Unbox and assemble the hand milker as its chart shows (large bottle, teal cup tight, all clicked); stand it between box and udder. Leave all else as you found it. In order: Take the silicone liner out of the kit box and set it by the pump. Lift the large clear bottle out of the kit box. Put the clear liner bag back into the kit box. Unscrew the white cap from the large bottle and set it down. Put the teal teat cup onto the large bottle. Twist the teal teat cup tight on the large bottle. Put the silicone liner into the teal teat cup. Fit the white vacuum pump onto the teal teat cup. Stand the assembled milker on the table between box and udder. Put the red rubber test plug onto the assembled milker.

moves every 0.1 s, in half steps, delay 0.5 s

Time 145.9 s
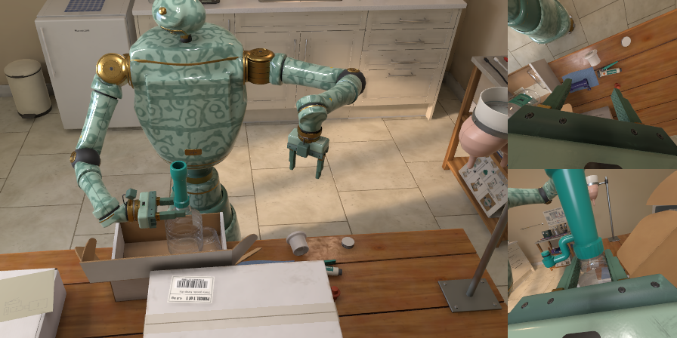C539 R453751517599500511511500401044e364753575 L541739539500600500589500454074e580694600

L499604498498462501500e492532493
L500600500498462501500
L500592500497466499503
L498568501497474499500
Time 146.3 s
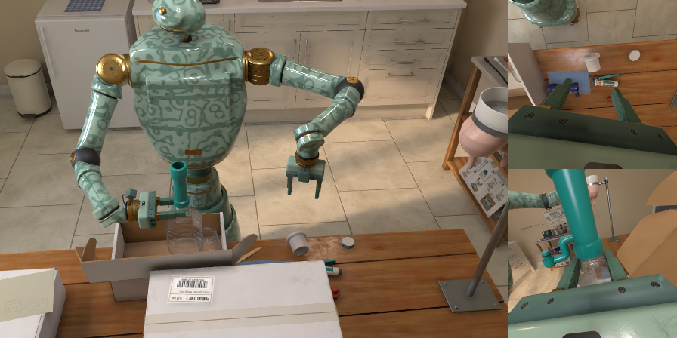C539 R453751517599500511511500401044e364753575 L541762539500600501598500482074e580702600

L498542501498484501500
L500518500498492501500
L500504500
hold
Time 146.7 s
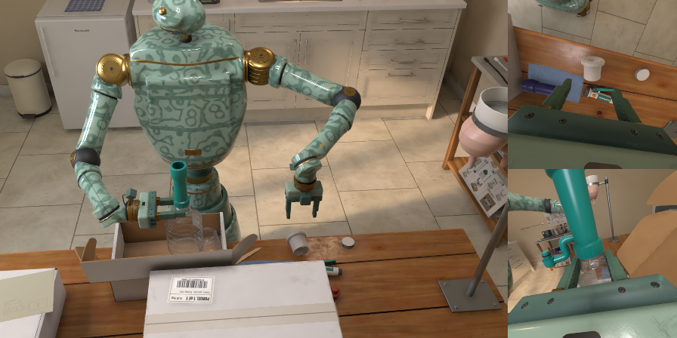C539 R453751517599500511511500401044e364753575 L541782539500600501600500508074e578709598

hold
hold
L500508500500500500497
L500518500500500500496
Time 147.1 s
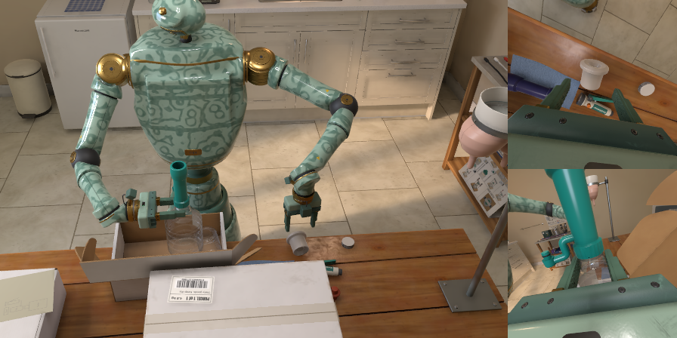C539 R453751517599500511511500401044e364753575 L541795539500600500597500525077e576714598

L499534503
L500548504500500500503
L501554502
L501554502
L499548503
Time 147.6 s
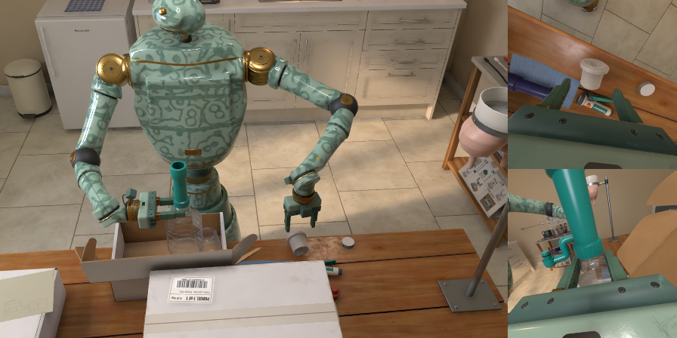C539 R453751517599500511511500401044e364753575 L541796539500600500597500525074e576714597

L501542502
L500540500
L500538500
L498522501
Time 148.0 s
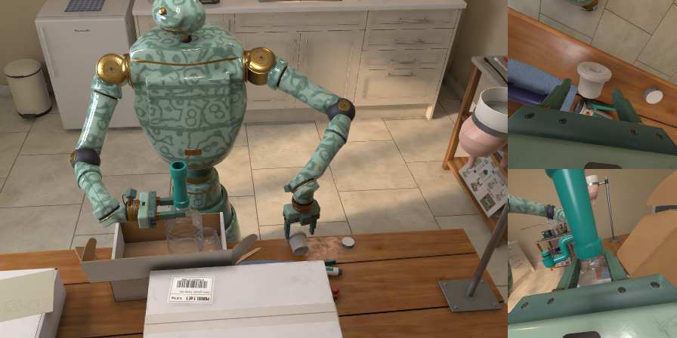C539 R453751517599500511511500401044e364753575 L541804540500600500597500525076e574719596

hold
hold
hold
L500500500500500500497
